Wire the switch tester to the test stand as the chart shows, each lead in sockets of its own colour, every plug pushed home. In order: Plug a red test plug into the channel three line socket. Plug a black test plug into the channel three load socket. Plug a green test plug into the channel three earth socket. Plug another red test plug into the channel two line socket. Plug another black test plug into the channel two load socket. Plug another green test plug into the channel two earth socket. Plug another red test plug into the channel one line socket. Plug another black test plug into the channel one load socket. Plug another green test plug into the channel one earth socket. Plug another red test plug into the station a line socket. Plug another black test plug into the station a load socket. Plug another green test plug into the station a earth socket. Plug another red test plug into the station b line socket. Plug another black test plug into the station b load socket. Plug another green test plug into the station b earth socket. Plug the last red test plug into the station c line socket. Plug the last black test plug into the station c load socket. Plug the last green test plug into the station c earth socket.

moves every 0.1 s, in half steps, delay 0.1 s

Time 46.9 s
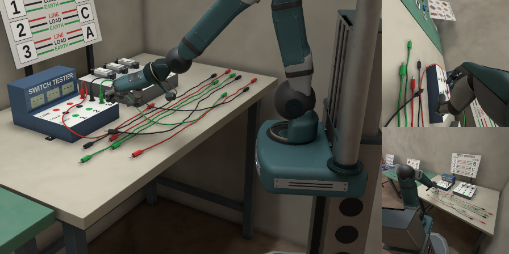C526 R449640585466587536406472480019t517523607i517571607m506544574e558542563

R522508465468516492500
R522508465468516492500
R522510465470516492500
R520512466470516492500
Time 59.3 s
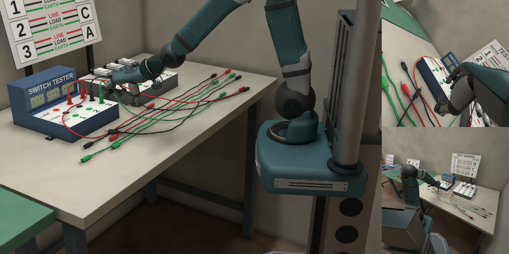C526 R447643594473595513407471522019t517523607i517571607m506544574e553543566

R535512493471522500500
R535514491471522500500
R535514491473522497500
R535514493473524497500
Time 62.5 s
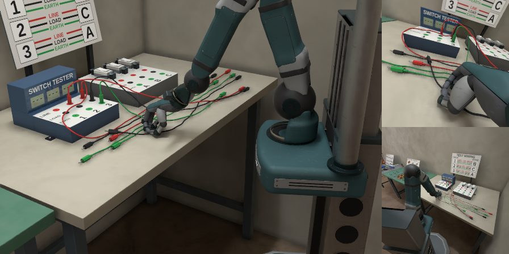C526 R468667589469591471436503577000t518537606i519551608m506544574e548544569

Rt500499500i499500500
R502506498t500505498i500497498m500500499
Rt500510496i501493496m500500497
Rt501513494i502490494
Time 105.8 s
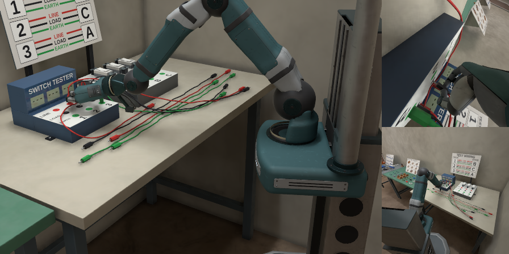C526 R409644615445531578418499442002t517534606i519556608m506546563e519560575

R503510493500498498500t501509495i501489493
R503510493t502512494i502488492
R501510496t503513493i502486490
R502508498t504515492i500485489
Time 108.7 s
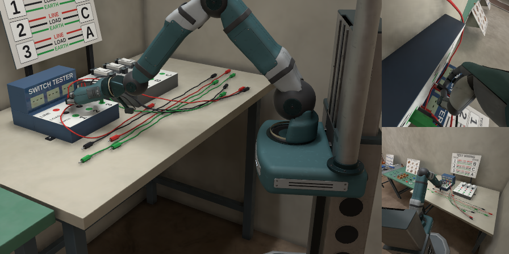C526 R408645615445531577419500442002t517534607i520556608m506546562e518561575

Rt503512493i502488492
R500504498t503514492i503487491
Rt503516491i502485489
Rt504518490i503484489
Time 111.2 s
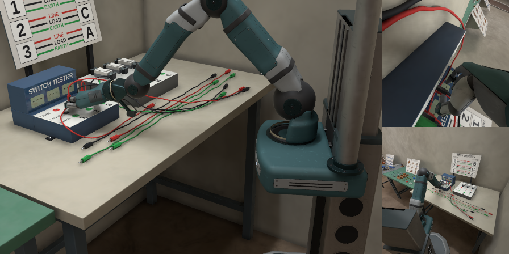C526 R411646611444533576419500441021t515521607i517571607m506543569e521559574

R530460445473500497500
R526466444467502496500m500500502
R519478449464504495500
R513488455464506493500m500500501
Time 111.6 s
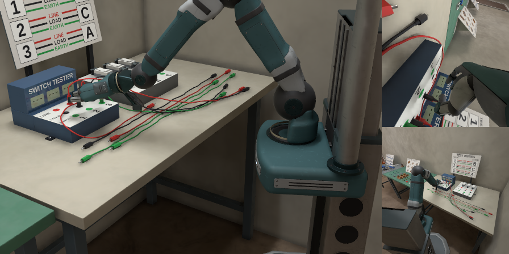C526 R417640600446549568419490443020t516523606i517571608m506543573e531551569

R514492457464508493500
R514494458464510493500
R512496459464510493500
R510498459464512493500
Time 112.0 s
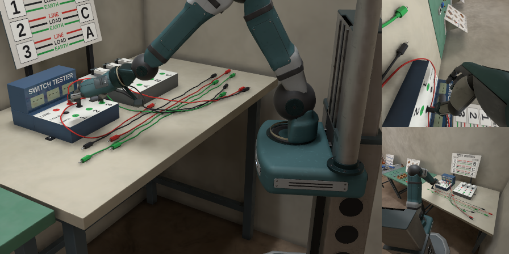C526 R420639590452569555415479452019t516523606i517571608m506543574e536549566

R508500460464512491500
R508502460466512490500
R511504461466514490500
R509506462466514490500
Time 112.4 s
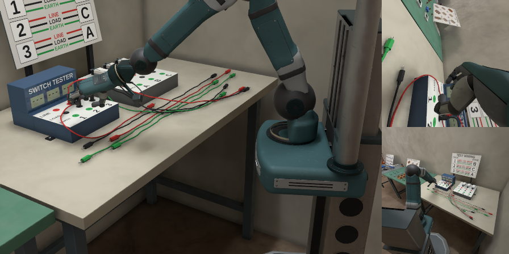C526 R423640581462584538409474467019t516523606i517571608m506543574e538547564

R509506462467516490500
R509508462467516490500
R509508464469516490500
R507512464469518490500
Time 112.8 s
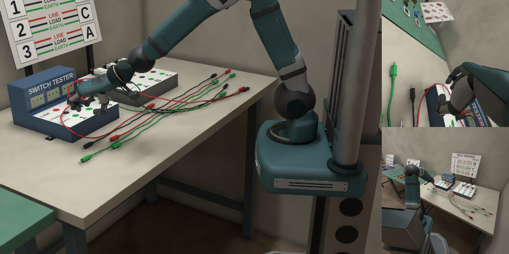C526 R425642572472594520404475486019t516523606i517571608m506543574e539547563

R507514462469520490500
R509516462469520488500
R509518464471520487500
R509520464471520487500
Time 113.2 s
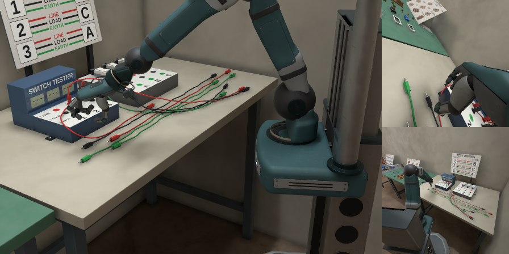C526 R428645563482598500402482505019t516523606i517571608m506543574e537548562

R507524464473522487500
R507530464473522487500
R507538464473522487500
R508552468477520488500
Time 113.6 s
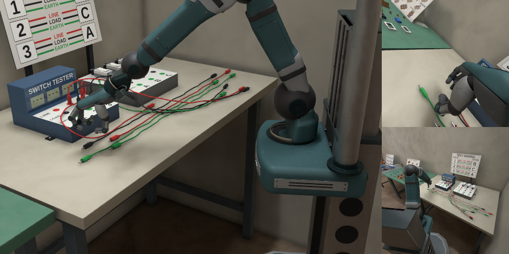C526 R430651555490598482403495524019t516523606i517571608m506543574e534549560

R507560474482516491500
R505540485491510494500
hold
hold
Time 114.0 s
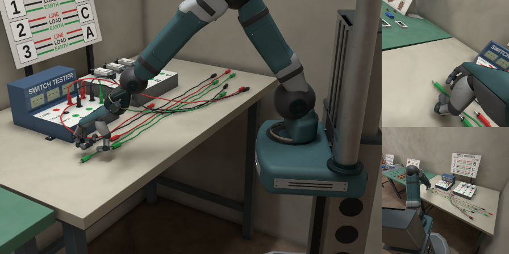C526 R431661550494596472406504535019t516523606i517571608m506543574e529552559

hold
R485516497498502502500t501505500i500495500
R475532495
R481536498i500495500
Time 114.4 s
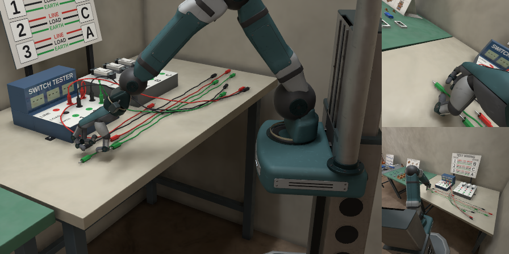C526 R429663549493596472406503535016t517525606i517569608m506543574e525554559

R494528499i500495500
R500516500t500501500i500495500
Rt500502500i500495500
Rt500503500i500496501
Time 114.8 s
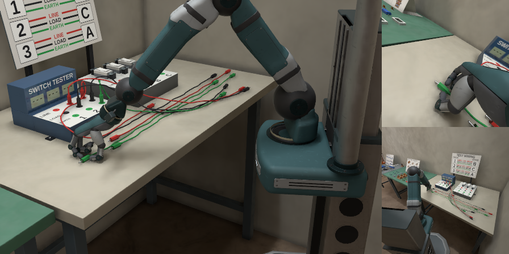C526 R427667549492596472406503535010t518528606i518563607m506543574e523556559

Rt500504500i500496501
Rt500504500i500496501
Rt500504500i500496501
Rt500499500i500500501
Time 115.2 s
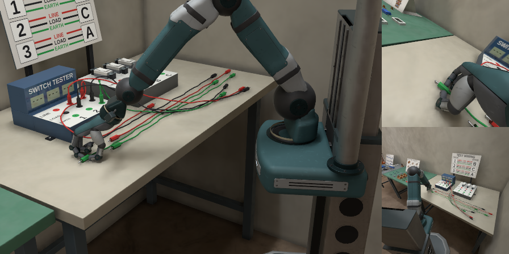C526 R427667549492596472406502535004t518532606i518559607m506543574e523556559

Rt500503498i500497498m500500499
Rt501508496i502493496m500500497
Rt501512494i502489494
Rt501510495m500500497
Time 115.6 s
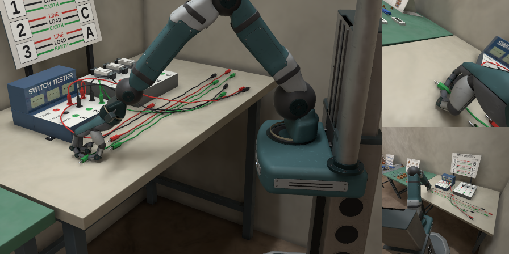C526 R427667549492596472406503535002t518534605i519557606m506543572e523556559

R502502500t501512495i502488495m500500497
R501476504502498500500t501514494i502487494m500500497
R500442510507494503500t501511495i502489495m500500497
R498422523514488507500t501512494i501489493m500500497
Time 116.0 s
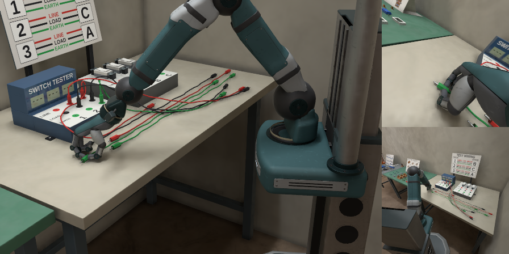C526 R427664550492596473406502534000t518535606i521556607m506543569e526554559

R497422535521482512500t501508496i499492495m500500497
R494436540525478513500t501506497i500493496m500500497
R494452540527478513500m500500497
R494462540527480513500m500501498
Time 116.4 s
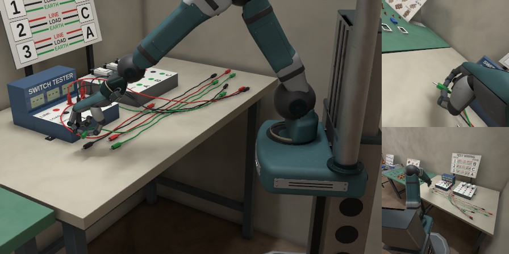C526 R426648558486598487403489520000t517535606i519556608m506543565e534549561

R494468542529480511500m500501498
R494474542529480511500m500501499
R494478540529482513500
R496482542531482510500t501508496i501492495
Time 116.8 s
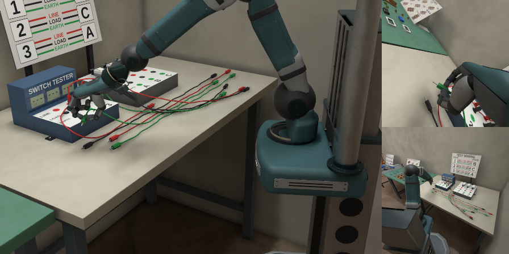C526 R424642567478597506402478501001t518535606i519556608m506545563e538548563

R496484542531484510500t501506497i501493496
R494486540531484510500
R494488542533484510500
R496490542533486510500
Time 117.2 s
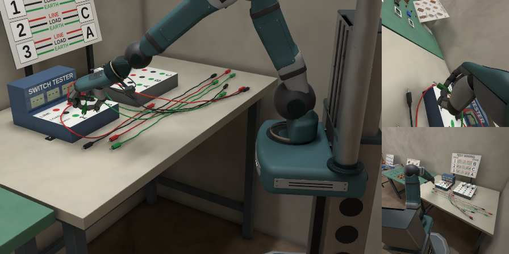C526 R423638577469592525405473483001t518535606i519556608m506545563e539547564

R496492540533486510500
R494494540534488508500
R494496542534488508500
R496498540534488508500
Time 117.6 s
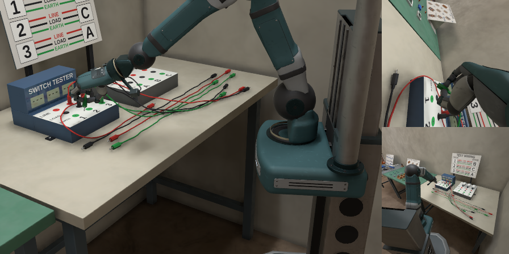C526 R421636586459581543410473466001t518535606i519556608m506545563e538548566

R496500540534490508500
R496502542534490508500
R496504542536492505500
R494504542536492505500
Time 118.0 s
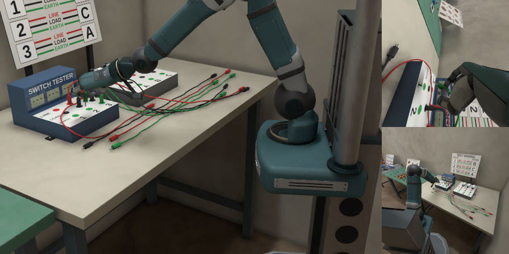C526 R420635595451565559415479452001t518535606i519556608m506545563e536549567

R494506540536492505500
R494510540536494505500
R496514540536494505500
R495522538533496504500
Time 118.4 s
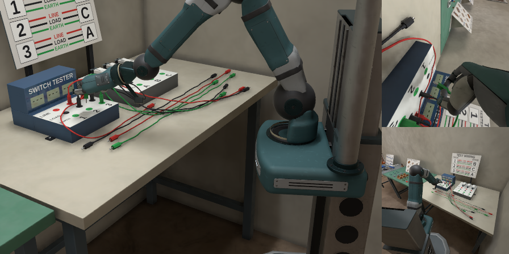C526 R418636604446545571418491444001t518535606i519556608m506545563e531552570

R496530533529498502500
R498522523519498502500
R500508508508500500500
hold
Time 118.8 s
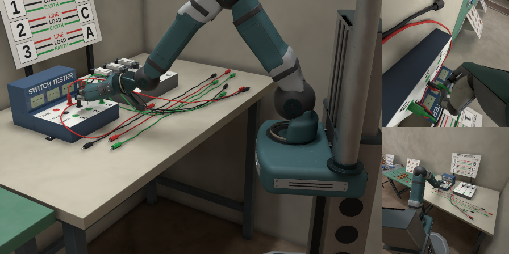C526 R417641610444531577419500441001t518535606i519556608m506545563e526555573

hold
R500508500
R502514498
R499514496500500500500
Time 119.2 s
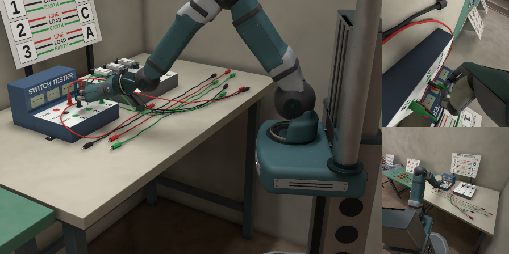C526 R417642610444531577419500441001t518535606i519556608m506545563e525555573

R500512498
R500510500
R502508500
R502506498
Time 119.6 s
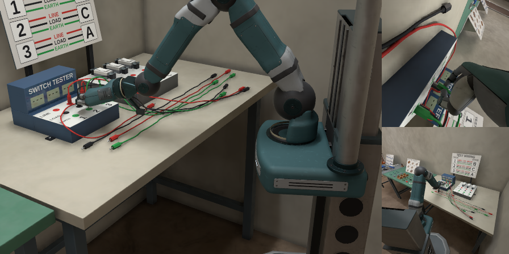C526 R417644610444531577419500441001t518535606i519556608m506545563e524556573

R501508496t501508497i502491494
R501510496500500500500t502510496i502489493
R501512496t503511495i503488492
R502512498t503513493i503486490
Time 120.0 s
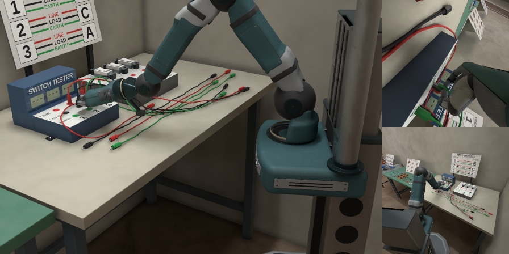C526 R418644609443530576420499440001t516535606i518557608m506545563e523556573

R502510500500500498500t504515492i504485489
R500510500i504484489
hold
hold
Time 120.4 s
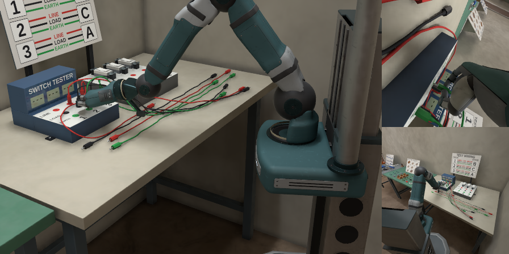C526 R418644609443530576420499440001t516535606i519557608m506545563e523556573

R500508502
R500506502
R499504504
R499502504
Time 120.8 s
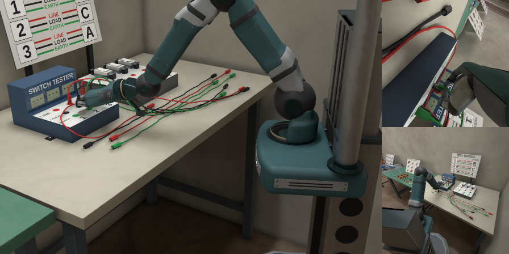C526 R418644609443531576420500440001t516535606i519557608m506545563e524556573

R499492504
R500482502500500500500
R500482500t503514493i503486490
Rt503510496i503489493m500501499
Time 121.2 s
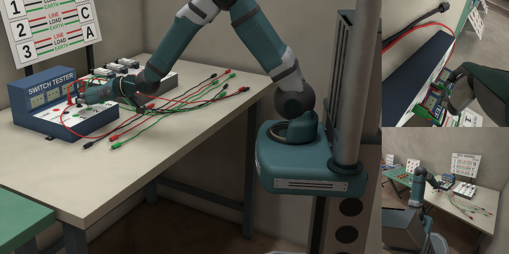C526 R418642610443531577420500441001t517535606i519556608m506545563e525555573

Rt503506498i502493495
Rt502506498
hold
hold
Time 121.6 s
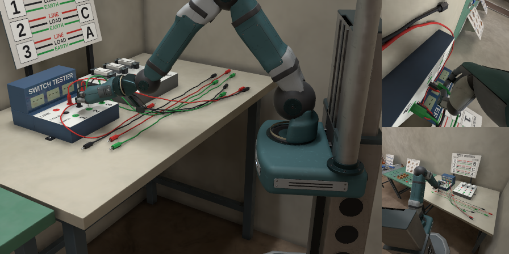C526 R417642610443531577420500441002t518534606i520556607m506546562e525555573

hold
R500504502
R501508504
R500510502
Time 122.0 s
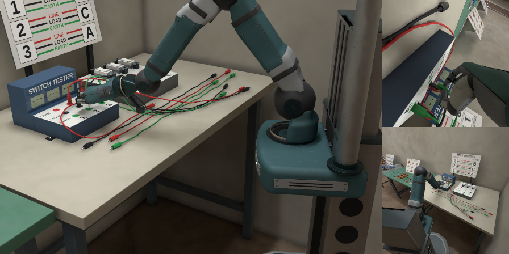C526 R417642610444531577419500441002t518534606i520556607m506546562e525555573

R502510500
R502510498
R500510498
R500508498
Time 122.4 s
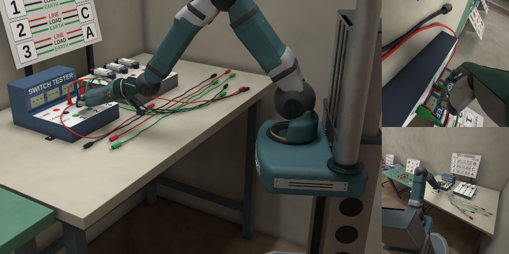C526 R418645610443531577419500441002t518534606i520556607m506546562e524556573

R502506498t502508496i501491494m500499501
R501508496t502510495i501489493
R501510496t503512494i502488492
Rt503514493i502486491
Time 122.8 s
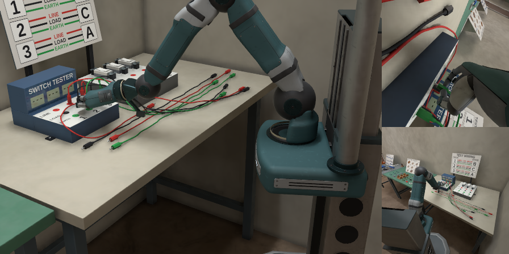C526 R417645609443530576420499440001t518534606i520556607m506545563e523557573

Rt503516492i502485490
Rt503516491
Ri503485489
Rt504517490i504484488
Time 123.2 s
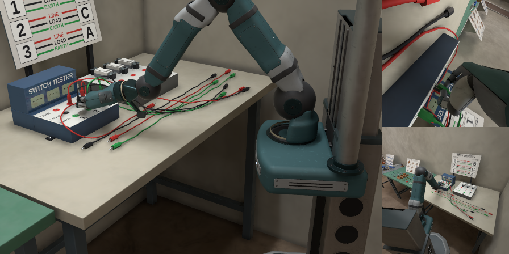C526 R418646609443531576420500440001t518534607i519556607m506545563e523557573

R500508500498500498500t504518490
R500514500
R500520500497500496500
R500524500495500497500
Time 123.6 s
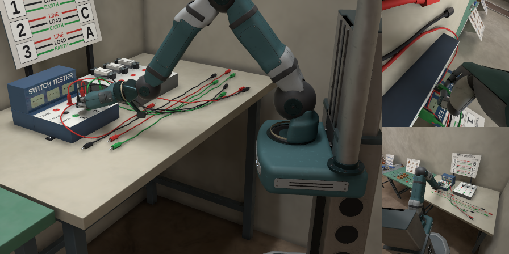C526 R418647609444532576420500441001t517534606i519556607m506545563e522557573

R500528500
R500530500
R500522502500500498500t504519489i504484489
hold
